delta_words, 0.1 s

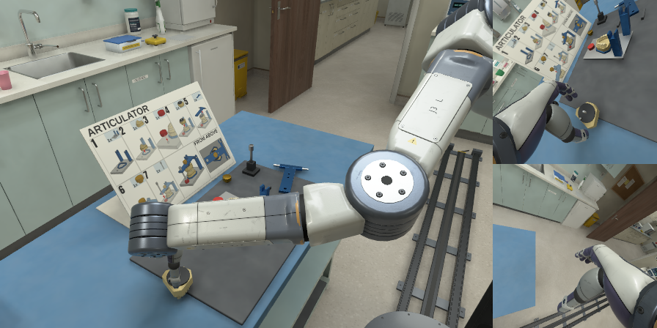R 387 93 1134, 0 100 0, -38 0 92, 96, tips 15 -12 123, 21 106 124, 4 106 125, -13 107 122, -28 104 102. L -149 541 468, 0 100 0, 27 0 -96, 72, tips 15 -3 124, 24 -90 125, 7 -90 125, -10 -40 66, -21 -39 59. Base. Camera 630, 0 54 84, 100 0 0

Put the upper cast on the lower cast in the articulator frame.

R right 0 L down 11 tipaway 0 close 1t500500500i500500500m500500500r500500499l500500500 B500500500
